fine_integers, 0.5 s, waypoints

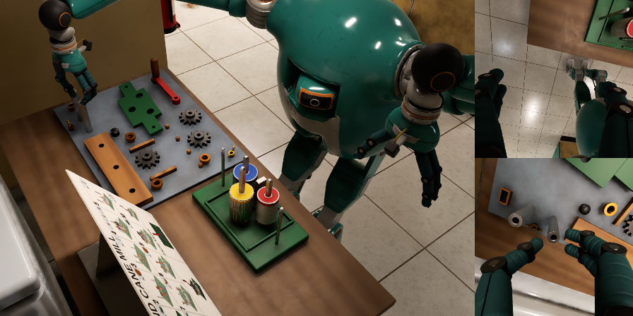R 545 -464 145, 0 1 -100, -34 94 1, 29, tips 0 -23 145, 12 23 147, -12 22 147. L 323 332 306, 0 0 -100, 0 -100 0, 126, tips 0 75 145, 12 -74 147, -12 -74 147. Base. Camera 926 521 928, -49 -48 -73, -72 70 2
54521,-46364,14462,-5490,30897,130,2850,0,-2307,14520,1152,2279,14680,-1151,2227,14666,32344,33246,30554,31414,49,-8,12610,0,7513,14545,1152,-7405,14655,-1151,-7405,14655,0,0,0

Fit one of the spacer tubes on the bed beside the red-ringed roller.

54665,-46629,7630,-5328,30909,25,2848,0,-2334,14528,1151,2264,14616,-1152,2212,14614,32344,33249,30562,31414,49,-8,12610,0,7513,14545,1151,-7405,14655,-1152,-7405,14655,4,-1,0
